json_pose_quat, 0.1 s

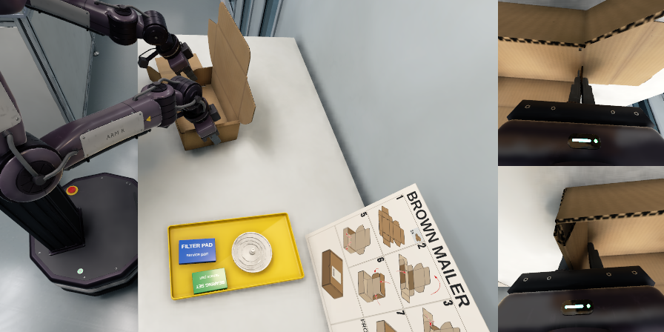R 454 -118 878, 42 1 -91, -3 100 0, 25. L 453 117 896, 51 0 -86, -1 100 -1, 3. Base. Camera 243 -641 1589, 32 46 -83, 92 -35 16
{"right": {"position": [0.454, -0.118, 0.878], "rotation": [0.214, -0.016, 0.977, 0.004], "gripper": 0.025}, "left": {"position": [0.453, 0.117, 0.896], "rotation": [0.263, -0.004, 0.965, -0.002], "gripper": 0.003}, "base": [0.000, 0.000, 0.000]}

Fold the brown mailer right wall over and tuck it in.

{"right": {"position": [0.451, -0.119, 0.857], "rotation": [0.211, -0.017, 0.977, 0.002], "gripper": 0.007}, "left": {"position": [0.454, 0.121, 0.895], "rotation": [0.263, -0.011, 0.965, 0.002], "gripper": 0.000}}
